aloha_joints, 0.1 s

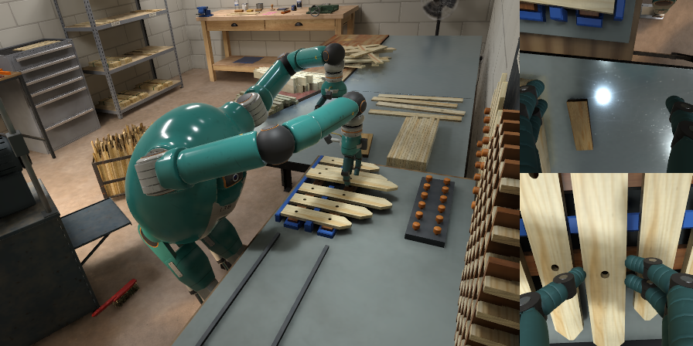R joints 137 15 -83 64 108 -89 -15, 481 161 72, 0 1 -100, -4 100 1, 41, tips 0 -31 145, 12 27 146, -12 27 146. L joints 133 122 -79 125 -65 104 -141, 336 407 144, 0 0 -100, -100 -8 0, 126, tips 0 75 145, 12 -74 147, -12 -74 147. Torso joints 352. Base. Camera 786 -820 691, -47 73 -50, 86 50 -9
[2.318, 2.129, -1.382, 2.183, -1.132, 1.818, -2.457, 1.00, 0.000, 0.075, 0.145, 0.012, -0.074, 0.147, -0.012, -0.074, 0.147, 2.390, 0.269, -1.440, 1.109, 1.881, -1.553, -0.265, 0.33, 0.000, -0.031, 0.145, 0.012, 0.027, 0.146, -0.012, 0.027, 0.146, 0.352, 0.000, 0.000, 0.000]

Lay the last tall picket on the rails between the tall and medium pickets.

[2.317, 2.129, -1.382, 2.183, -1.132, 1.818, -2.457, 1.00, 0.000, 0.075, 0.145, 0.012, -0.074, 0.147, -0.012, -0.074, 0.147, 2.383, 0.269, -1.442, 1.117, 1.876, -1.546, -0.260, 0.21, 0.000, -0.022, 0.143, 0.012, 0.020, 0.145, -0.012, 0.020, 0.145, 0.352, 0.000, 0.000, 0.000]
